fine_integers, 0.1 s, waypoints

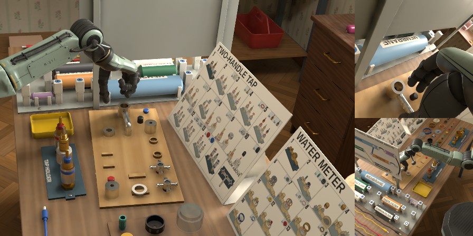R 584 371 113, -1 -1 -100, 76 64 -1, 52, tips 20 20 149, 31 92 151, 8 92 150, -13 48 79. Base. Camera 620 -978 929, 10 83 -55, 99 -6 9
58393,37072,11311,-13235,-28467,206,5200,1980,2047,14908,3124,9164,15055,830,9150,15012,-1334,4839,7946,0,0,0

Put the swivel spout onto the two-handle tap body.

60732,40998,8514,-12744,-28708,8,5192,1989,2070,14909,3121,9119,15054,826,9119,15008,-1337,4870,7907,-57,0,0
